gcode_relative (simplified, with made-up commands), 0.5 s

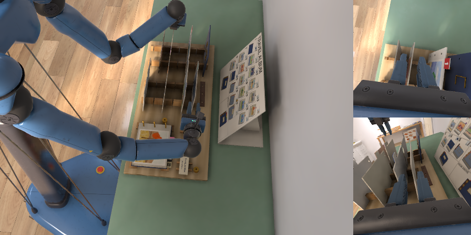R 586 121 137, 4 98 -17, 99 -6 -11, 24. L 487 543 202, -6 55 -83, 99 -6 -11, 24. Base. Camera 545 -805 1399, -2 57 -82, 100 4 0

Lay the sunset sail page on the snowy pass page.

T1 G91 G1 X1.9 Y42.3 Z-7.9
